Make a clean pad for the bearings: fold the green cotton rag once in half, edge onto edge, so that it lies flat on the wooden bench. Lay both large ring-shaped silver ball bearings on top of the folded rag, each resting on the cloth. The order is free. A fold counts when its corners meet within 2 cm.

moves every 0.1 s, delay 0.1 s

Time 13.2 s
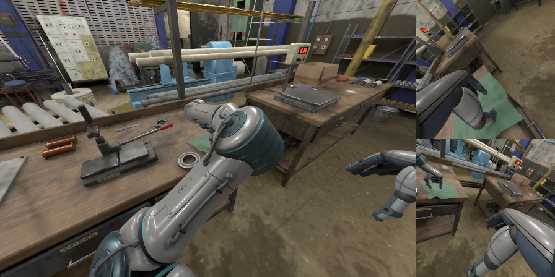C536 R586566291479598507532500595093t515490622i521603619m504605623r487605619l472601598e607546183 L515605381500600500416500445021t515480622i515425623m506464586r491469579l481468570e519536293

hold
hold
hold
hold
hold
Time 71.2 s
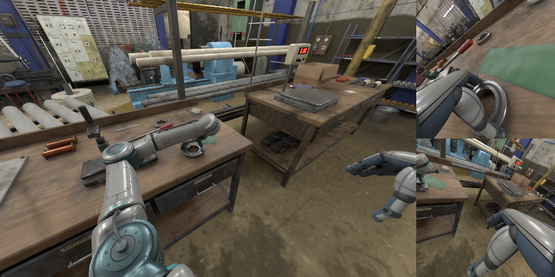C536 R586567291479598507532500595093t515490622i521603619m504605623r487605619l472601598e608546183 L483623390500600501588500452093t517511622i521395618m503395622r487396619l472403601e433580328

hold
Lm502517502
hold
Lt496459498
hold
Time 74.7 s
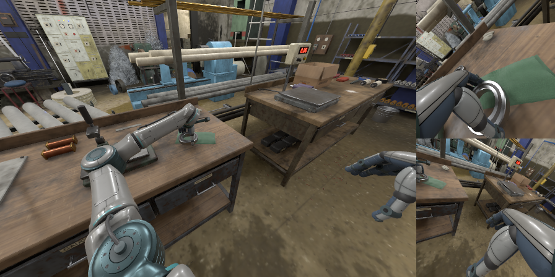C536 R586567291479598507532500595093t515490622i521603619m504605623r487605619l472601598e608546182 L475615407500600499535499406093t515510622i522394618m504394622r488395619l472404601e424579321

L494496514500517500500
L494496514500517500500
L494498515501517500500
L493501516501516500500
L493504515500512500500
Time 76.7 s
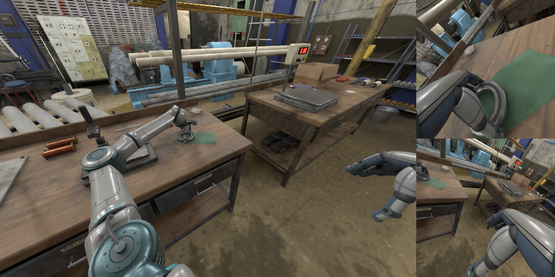C536 R586567291479598507532500595093t515490622i521603619m504605623r487605619l472601598e608546183 L470622421500600500495500400093t515510622i522394618m504394622r487395619l472404601e424580321

hold
L500505499t497473501i497520505m502515502r501509502
Lt499491501i499507502m501505501r500503501
Lt500501499i500499499m500499499r500499500l500499499
L500505500t500503498i500497498m500497498r500497499l500497498
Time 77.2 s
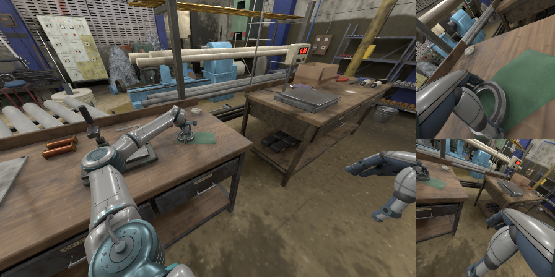C536 R586567291479598507532500595093t515490622i521603619m504605623r487605619l472601598e608546183 L470622421500600501495501400093t515511622i522393618m504393622r487394619l472404601e424580321

Lt500505497i500496497m500496497r500496498l500494497
Lt503510495i500492494m500491494r501493495l500489494
Lt499510494i499494496m500493496r501493495l500490494
Lt497507495i499497498r500494496l500492494
Lt499502498l500495496
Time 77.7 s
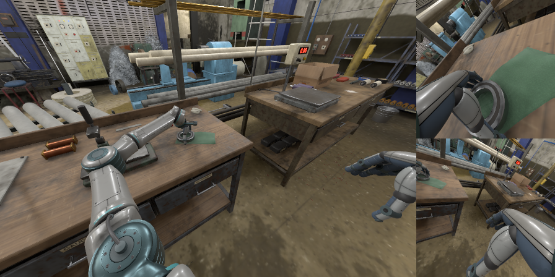C536 R586567291479598507532500595093t515490622i521603619m504605623r487605619l472601598e608546183 L470624421500600499495499400093t515520617i521385612m504384616r488386614l472393594e424580321

Lt500501500r500499500
Lt501501500
hold
hold
hold
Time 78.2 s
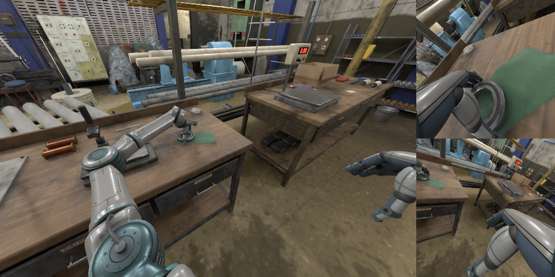C536 R586567291479598507532500595093t515490622i521603619m504605623r487605619l472601598e608546183 L470624421500600499495499400093t515521616i521385612m504384616r488384613l472389591e424580321

L500493500
L500485500
L500477500
L499469501500499499500
L498462503499494497500
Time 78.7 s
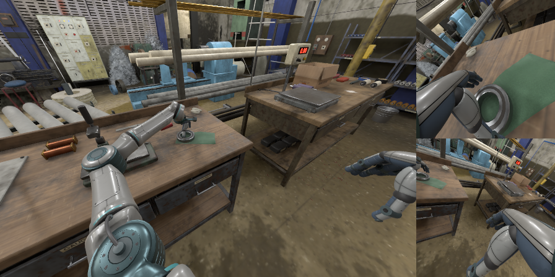C536 R586567291479598507532500595093t515490622i521603619m504605623r487605619l472601598e608546183 L470616421500600500495500400093t515521616i521385612m504384616r488384613l472389591e424579321

L497458505497490495500
L495460506495488494500
L492464506495486493500
L486475506495485492500
L480486505496485492500
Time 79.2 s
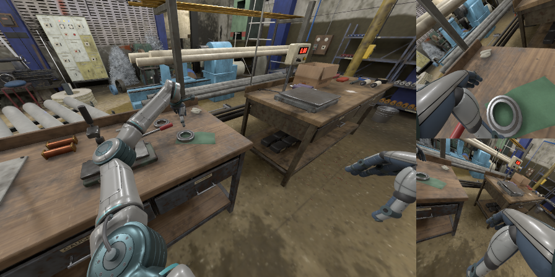C536 R586567291479598507532500595093t515490622i521603619m504605623r487605619l472601598e607546183 L467595423513599494516492402093t515521616i521385612m504384616r488384613l472389591e431576326

L476495504496485493500
L473501504495485493500
L472505504495485492500
L472506504495485492500
L472505503495484492500
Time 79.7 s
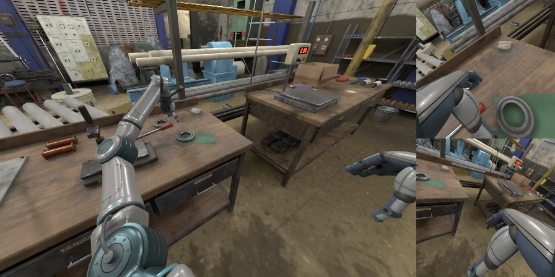C536 R586567291479598507532500595093t515490622i521603619m504605623r487605619l472601598e607546183 L454594425530595491541479411093t515521616i521385612m504384616r488384613l472389591e433574327

L473504503496485493500
L479504502496488494500
L485503502497492496500
L492501502499496498500
hold
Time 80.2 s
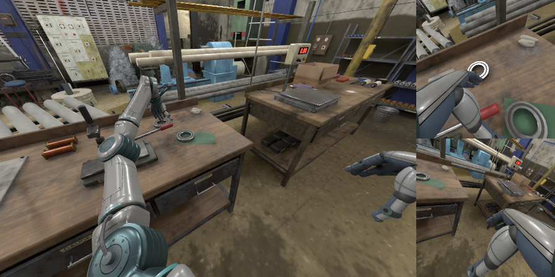C536 R586567291479598507532500595093t515490622i521603619m504605623r487605619l472601598e608546183 L442596426542590493556467424093t515521616i521385612m504384616r488384613l472389591e434573328

L500500500
hold
hold
Lt518489505i501496498m500498500
Lt546464503i503487492m500488497r499495497l499499499
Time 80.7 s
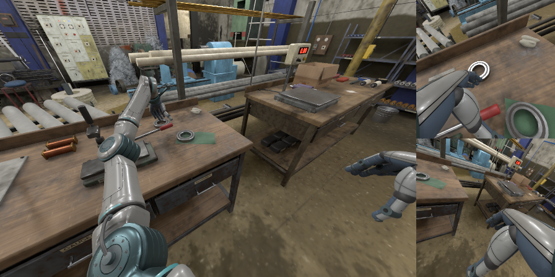C536 R586567291479598507532500595093t515490622i521603619m504605623r487605619l472601598e608546183 L442596427543590493557467424093t515521616i521385612m504384616r488384613l472389591e434572328

Lt561434489i504481486m500477490r497487492l496498498
Lt546413468i504485488m501476487r496481486l493495495
Lt506411457i503487487m501479485r496485488l491493492
Lt482437466i502492492m500487489r498491491l493495494
Lt476467484m500493493r499493492
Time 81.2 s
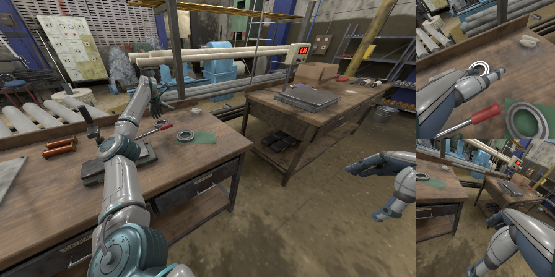C536 R586567291479598507532500595093t515490622i521603619m504605623r487605619l472601598e608546183 L442596427543590493557467424044t580418584i526364596m505355602r483365600l463383585e434572328

Lt485489496l498498497
L500501500t490495500r499496496
L498505502t494497499
L496511504
L495520507
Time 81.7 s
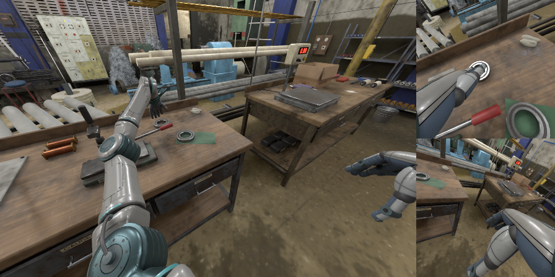C536 R586567291479598507532500595093t515490622i521603619m504605623r487605619l472601598e608546183 L442597427543590493556467424026t556397575i527360592m504350597r482358593l460380581e435573328

L493526509
L492526509
L493524508
L496518505
L498513503
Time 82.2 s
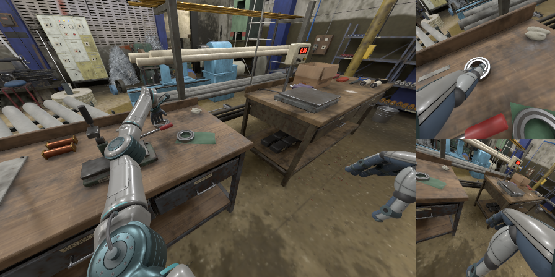C536 R586567291479598507532500595093t515490622i521603619m504605623r487605619l472601598e608546183 L438610431543590493556467424026t556396574i527360592m504350597r482358593l460380581e438575329

L499510501
L500509500
L500509500
L500508500
hold
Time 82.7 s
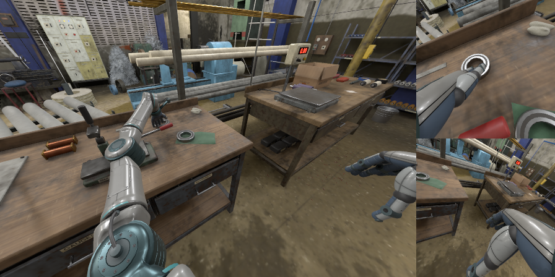C536 R586567291479598507532500595093t515490622i521603619m504605623r487605619l472601598e608546183 L438615432542590493557468424026t556396574i527360592m505350596r482358593l460380581e437577330

hold
Lm499502502
Lm498502502
Lm498502503
L499502499
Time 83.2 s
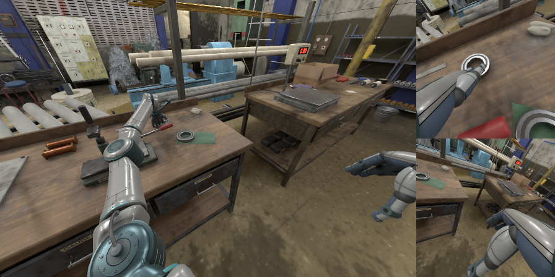C536 R586567291479598507532500595093t515490622i521603619m504605623r487605619l472601598e607546183 L438616432542591494557469424026t556396574i527360592m505349595r482358593l460380581e436577329

L497503496498499499500
L494504492497499499500
L491503486496499499500m496502502
L488501481495498498500
L487500480495498498500m494504505
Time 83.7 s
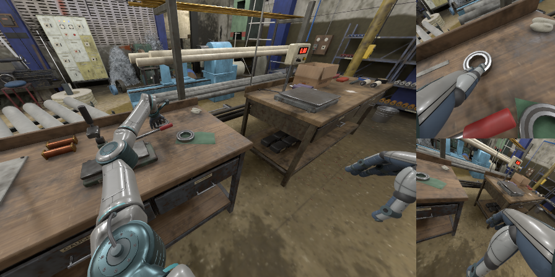C536 R586567291479598507532500595093t515490622i521603619m504605623r487605619l472601598e607546183 L435616428542591492557467425027t556396574i527360592m508347593r482358593l460380581e431578327

L487500480494498498500m494505507
L489498481495498498500m500502502
L489497481496498499500m502500499
L488497481496499499500
L488497482496499499500m501498498
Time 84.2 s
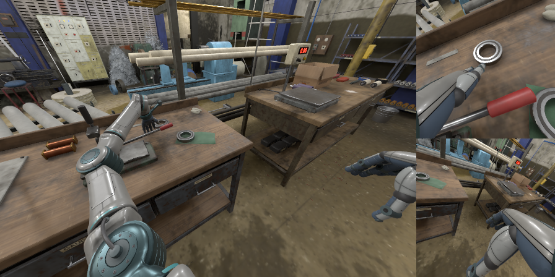C536 R586567291479598507532500595093t515490622i521603619m504605623r487605619l472601598e607546183 L429615417544589487559460430026t556396574i527360592m504351598r482358593l460380581e422579320

L488497482496499499500m500500499
L489498482496499499500
L490498484497499499500
L492498488498499499500
L496499494
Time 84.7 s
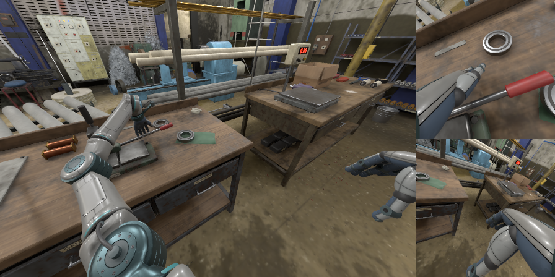C536 R586567291479598507532500595093t515490622i521603619m504605623r487605619l472601598e608546183 L423614407546587483560455434026t556396574i527360592m504351597r482358593l460380581e416580314

L499500498499500500500
hold
hold
L501496503
L503491506501501501500
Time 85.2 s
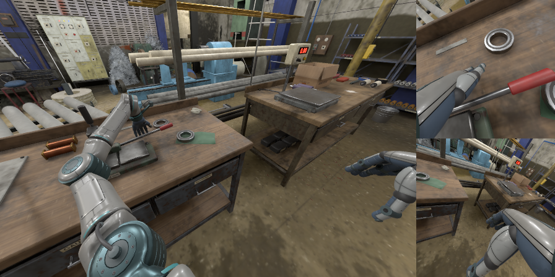C536 R586567291479598507532500595093t515490622i521603619m504605623r487605619l472601598e608546183 L422613406547587482560454435026t556396574i527360592m504351597r482358593l460380581e415580313

L507487511502502502500
L511487517503503503500
L514494524505505504500
L517503530506507505500
L519508533507507506500
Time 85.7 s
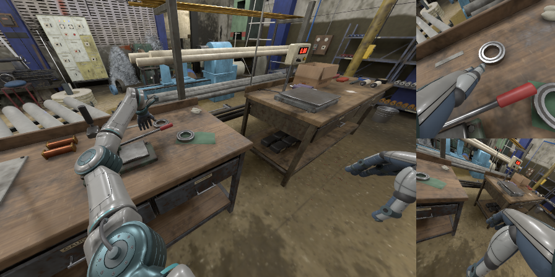C536 R586567291479598507532500595093t515490622i521603619m504605623r487605619l472601598e607546183 L427609416541590484558461428026t556396574i527360592m504351597r482358593l460380581e422578319

L520509534508507507500
L519509532508507506500e526502516
L517509530508507506500
L512511522506505504500
L508511514504502502500
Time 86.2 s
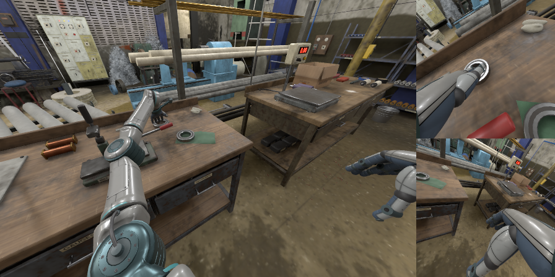C536 R586566291479598507532500595093t515490622i521603619m504605623r487605619l472601598e607546183 L437613433529595491551477417026t556396574i527360592m504351597r482358593l460380581e437577329

L503512508
L501513505501500501500
L500512503
L500510502
L500506501
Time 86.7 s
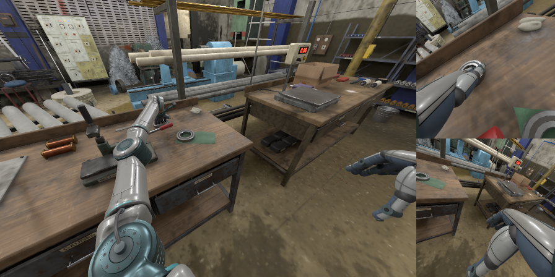C536 R586566291479598507532500595093t515490622i521603619m504605623r487605619l472601598e607546183 L438620436527596493550480416026t556396574i527360592m504351597r482358593l460380581e441578331

hold
Lr500500499
hold
Lr501500500
L497500496498498499500r500500501
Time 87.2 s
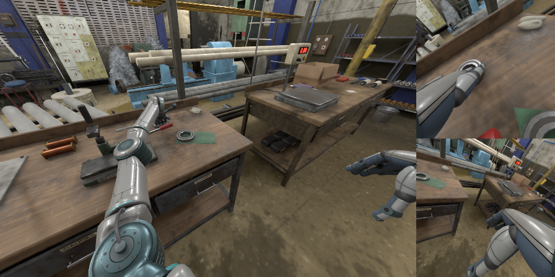C536 R586566291479598507532500595093t515490622i521603619m504605623r487605619l472601598e607546183 L438621437527596494550480416026t556396574i527360592m504351597r482358592l460380581e441579332

L494499491496497498500
L491498487495496497500
L490497485495495497500
L489497485495494497500r498502503
L490497486495494497500r498503503
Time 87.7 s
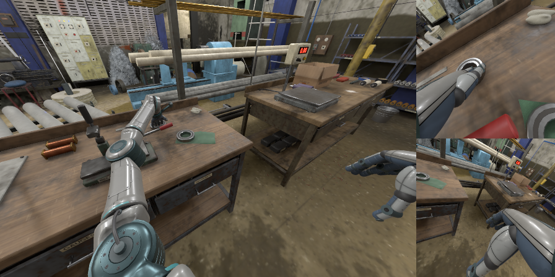C536 R586566291479598507532500595093t515490622i521603619m504605623r487605619l472601598e607546183 L435619431531594490555473421026t556396574i527360592m504351597r484357592l460380581e437578330

L490497486495495497500
L490497485495495496500
L489497485495495496500i499500501r498500500
L489497486496496497500r498500500
L489497486496496497500
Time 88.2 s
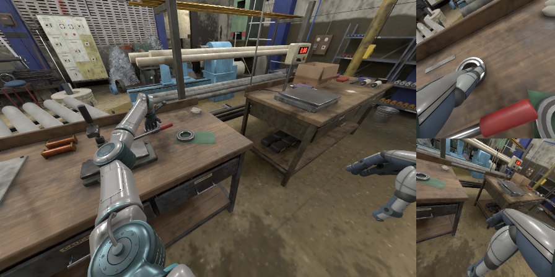C536 R586566291479598507532500595093t515490622i521603619m504605623r487605619l472601598e607546183 L429617423538591485560464429026t556396574i526360592m504351597r483359593l460380581e430578326

L490496486496496497500i501500500r498500500
L491497487497496498500i501499499
L492498490498497498500
L495498494r499500500
L499499498
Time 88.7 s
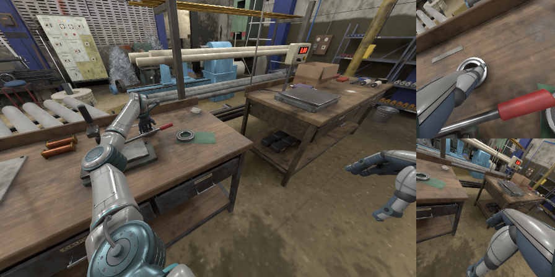C536 R586566291479598507532500595093t515490622i521603619m504605623r487605619l472601598e607546183 L424616416543589483563458434026t556396574i527359592m504351597r481359593l460380581e425578322

hold
hold
L500495500r501500500
L500488501
L499483504501500502500
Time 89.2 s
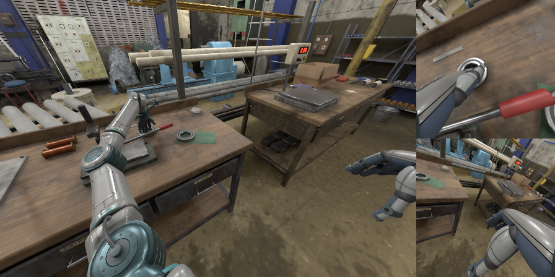C536 R586566291479598507532500595093t515490622i521603619m504605623r487605619l472601598e607546183 L424614416543589483563458435026t556396574i527359592m504351597r482359593l460380581e425578321

L496482508502501505500
L489487513504502509500
L483492518506503513500
L480495520507503515500
L480496521507503516500
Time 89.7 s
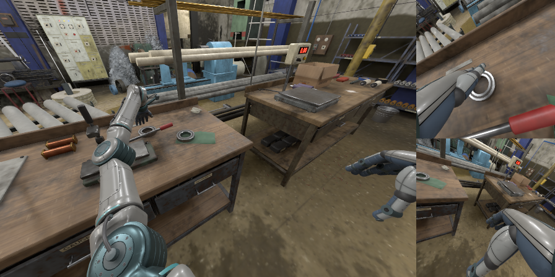C536 R586566291479598507532500595093t515490622i521603619m504605623r487605619l472601598e607546183 L418607423528595488566472430026t556396574i527359592m504351597r482359593l460380581e431575326

L480496521507503516500
L480496520507503515500
L484497516506502512500
L489498511505502508500
L494499506
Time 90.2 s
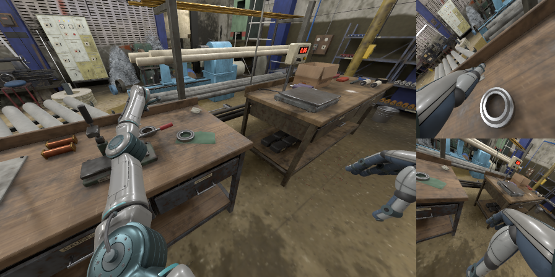C536 R586566291479598507532500595093t515490622i521603619m504605623r487605619l472601598e607546183 L407605432503600498566497425026t556396574i527359592m504351597r482359593l460380581e439573330

L498500502501500502500
hold
hold
Li500501501
Lt514509503i499502502m500500501
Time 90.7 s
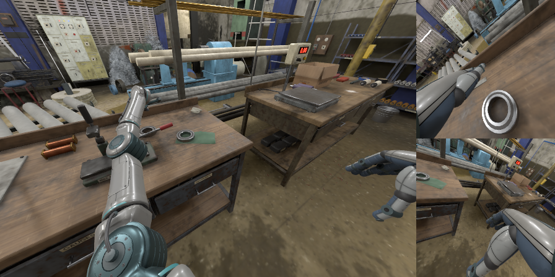C536 R586566291479598507532500595093t515490622i521603619m504605623r487605619l472601598e607546183 L406605433500600500565500424026t556396574i527359592m504351597r482359593l460380581e439573330

Lt530537517i497504503m500504503r501501501
Lt523571533i495507505m500510505r503504504l503498498
Lt489598538i496505503m500515505r504505504l506497497
Lt443603520i497506504m500510502r504507504l507497496
Lt437574502l505498497
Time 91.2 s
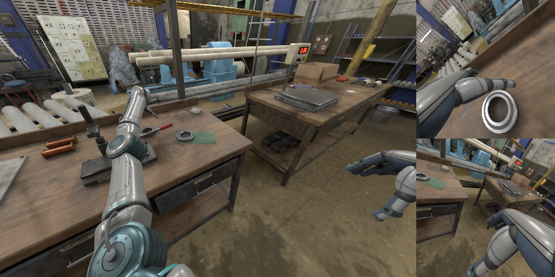C536 R586566291479598507532500595093t515490622i521603619m504605623r487605619l472601598e607546183 L406605433500600500565500424093t574478613i522366597m504363603r485363597l465378579e439573330

Lt454542489m500504500r501503502
Lt479517489
Lt493507493
L500501500t497495501i500507506m500507506r500507506l502504505
L500507500t499490508i500513511m500512511r500513511l503509511
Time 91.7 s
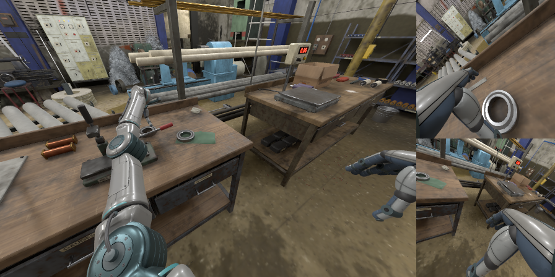C536 R586566291479598507532500595093t515490622i521603619m504605623r487605619l472601598e607546183 L406605433500600500565500424093t516537606i521370599m504368603r487367599l468376577e439573330

L500514500t499488509i500513511m500512510r500513511l503508510
L499522500t500490507i500503502m500502501r500506505
L500528500t501486507i500507503m500504501r500505504l501504504
L500528500t500499501i500503502m500504503
L500525500500500499500t500501499m500504503
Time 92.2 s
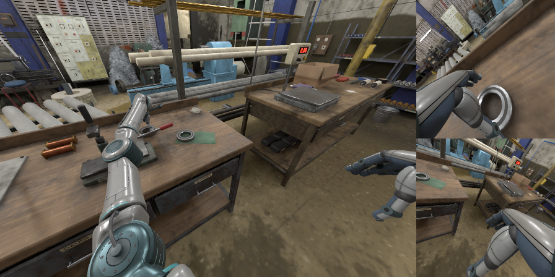C536 R586566291479598507532500595093t515490622i521603619m504605623r487605619l472601598e608546183 L406616433499600500565500424093t515520617i521383610m504379612r487381611l471386589e435577329

L500518500t500503498m500502503l500501501
L500513500t500496502i500502501m500501500
L500510500t501481506i500510504m500506502
L500508500t500497501i500502501m500501501
Lt500504497i500497499
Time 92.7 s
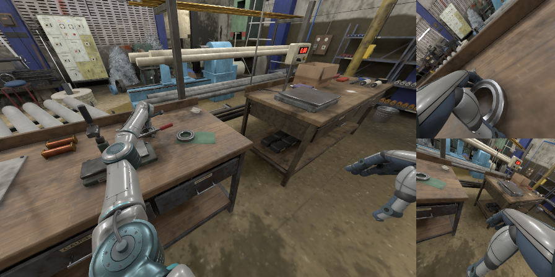C536 R586566291479598507532500595093t515490622i521603619m504605623r487605619l472601598e607546183 L406624434501600500566500424093t515517618i521389614m504385616r487383613l472388590e434580328

Lt500506497i500495498
L500504502t499506497
hold
Lt500502499m500499500
L500498501
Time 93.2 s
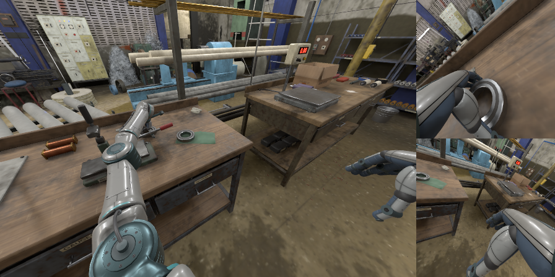C536 R586566291479598507532500595093t515490622i521603619m504605623r487605619l472601598e607546183 L406624434500600500566500425093t514522616i521385612m504383616r487383613l472388590e434580328

L499494500t501502499
L499495500t501493504i500512507m500513507r500513507l500511508
Lt500488506
Lt500488506i500513507m500513506r500513505l500510507
Li500502501m500499499r500510501l501508505
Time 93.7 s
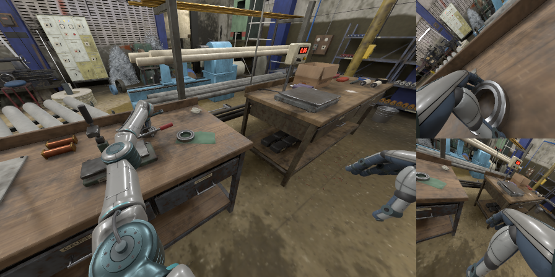C536 R586566291479598507532500595093t515490622i521603619m504605623r487605619l472601598e607546183 L406623433500600500566500425093t515516619i521393617m504392622r487394619l471397597e434580328

Lt501489502i500507502m500504500r500503501l500503502
Lt502474503i499516504m500509501
Lt503460502i499524504m500514502r501498500
Lt501463502r501507502
Lt499460500i499527505m500518502l500503501
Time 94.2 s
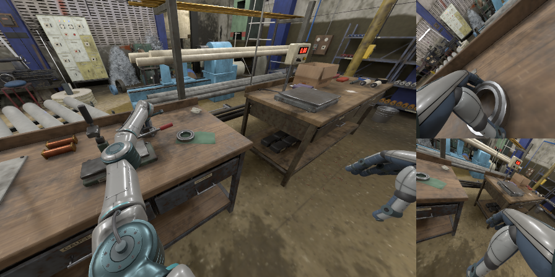C536 R586566291479598507532500595093t515490622i521603619m504605623r487605619l472601598e607546183 L406622434500600500566500424093t517511621i521395618m504393621r487396619l471401600e434580328

Lt498460500r501508502
hold
hold
Lt496460499m501518502
hold
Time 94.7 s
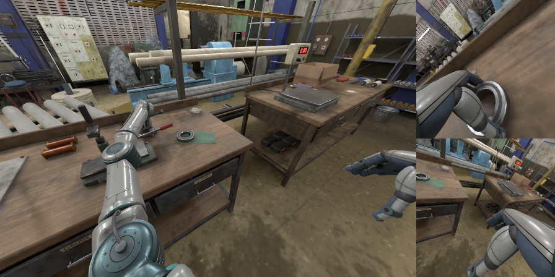C536 R586566291479598507532500595093t515490622i521603619m504605623r487605619l472601598e607546183 L406622434500600500566500424093t517511622i521395618m503394622r487397619l472404601e434579328

hold
hold
L500501501
Lt495461499m501519502
hold
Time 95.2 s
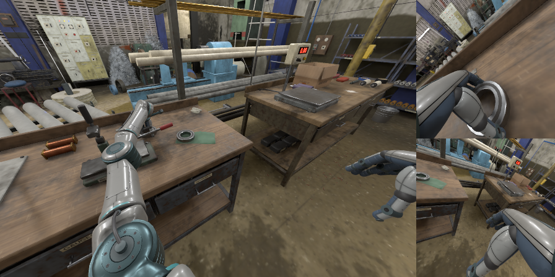C536 R586566291479598507532500595093t515490622i521603619m504605623r487605619l472601598e607546183 L406622433501600500566500425093t516511622i521395618m504393622r487397619l472404601e434579328

hold
hold
L500499500
L500498500
L500496501
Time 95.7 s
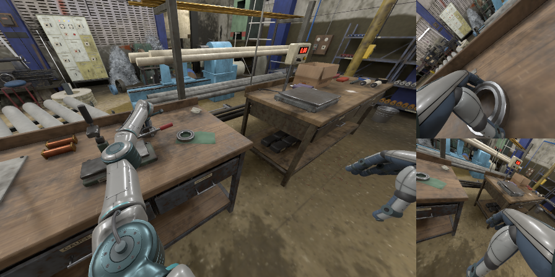C536 R586566291479598507532500595093t515490622i521603619m504605623r487605619l472601598e607546183 L406622433501600500566500425093t515511622i521395618m504393622r487397619l472404601e434579328

L500494500
L501491500
L501488499t496462499m501520502r502509502
L501488499
L501487499
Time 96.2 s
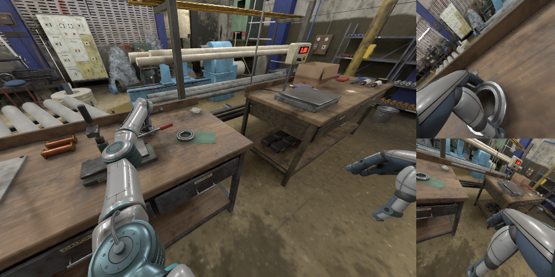C536 R586566291479598507532500595093t515490622i521603619m504605623r487605619l472601598e608546183 L406620433501600500566500425093t515511622i522395618m504393622r487397619l472404601e435579328

L501490499
hold
hold
hold
hold
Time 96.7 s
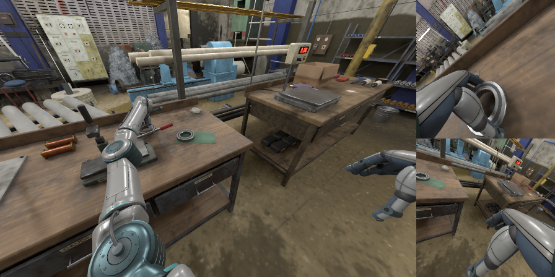C536 R586566291479598507532500595093t515490622i521603619m504605623r487605619l472601598e608546183 L406618433501600500566500425093t515511622i522395618m504393622r488397619l472404601e435578328

hold
L501496498t496463499r501509502
hold
hold
hold
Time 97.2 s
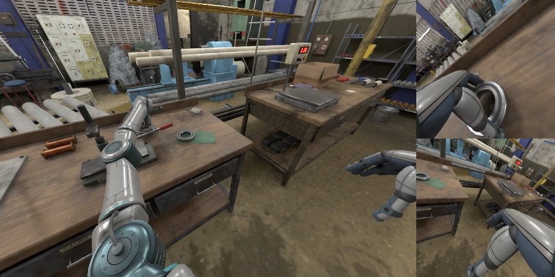C536 R586566291479598507532500595093t515490622i521603619m504605623r487605619l472601598e608546183 L407617433501600500566500425093t515511622i522395618m504393622r487397619l472404601e434578328

L501489498
L501481497
L502470496500500501500
L504462495
L512460494500501500500t496464499m501521502r501510502
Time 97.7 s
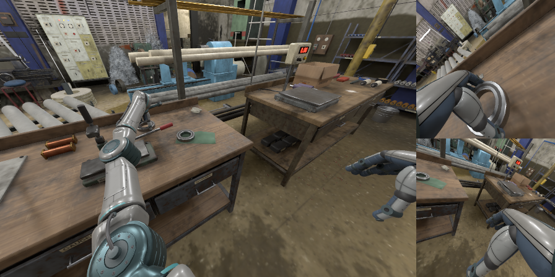C536 R586566291479598507532500595093t515490622i521603619m504605623r487605619l472601598e608546182 L407609432500600500566500425093t515511622i522395618m504393622r487397619l472404601e434576327

L521462492500502500500
L529466491500503501500
L536472490500504501500
L542479489499505500500
L545485490499506500500
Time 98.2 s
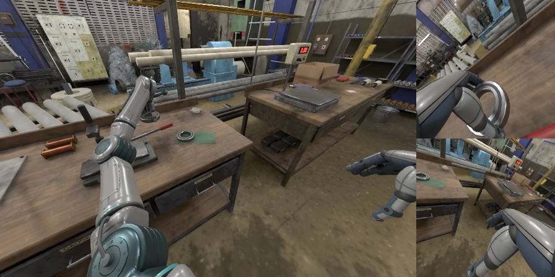C536 R586566291479598507532500595093t515490622i521603619m504605623r487605619l472601598e608546183 L421592428500600500562500421093t515511622i522395618m504393622r487397619l472404601e432573326

L548491491500507500500
L550496491500508500500
L549498491499509500500t496465499r501510502
L549498492499509500500
L550500492500509499500
